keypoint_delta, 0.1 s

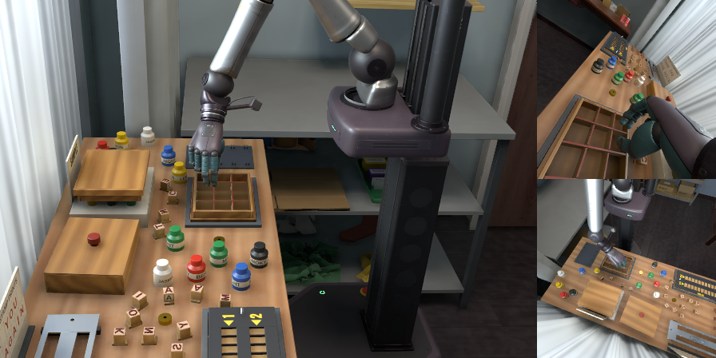R -97 805 1401, 1 100 -8, -16 -7 -98, 20, tips 15 29 124, 23 64 125, 7 64 125, -10 41 66, -22 40 59. Base. Camera 1693, 2 50 87, 100 -5 0

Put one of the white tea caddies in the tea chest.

R481497424508500505488501501t500499500i500500500m500501500r500500500l500500500
